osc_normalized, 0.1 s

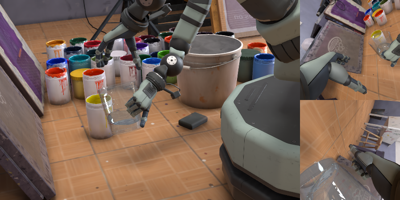R 543 82 161, 74 23 -63, -31 95 -1, 0, tips 56 80 66, 19 38 54, 4 37 50, -11 35 45. L 479 195 365, 0 0 -100, -100 0 0, 81, tips 13 10 103, 18 -89 104, 3 -89 105, -11 -90 102. Camera -35 1045 710, 42 -81 -41, -90 -44 -4

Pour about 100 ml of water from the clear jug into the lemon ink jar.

[-0.029, 0.013, -0.043, -0.045, -0.094, 0.000, 1.00, 0.000, 0.000, 0.000, 0.000, 0.000, 0.000, 0.000, 0.000, 0.000, 0.000, 0.000, 0.000, 0.000, 0.000, 0.000, 0.000, 0.000, 0.000, -1.00, 0.000, 0.000, 0.000, 0.000, 0.000, 0.000, 0.000, 0.000, 0.000, 0.000, 0.000, 0.000]
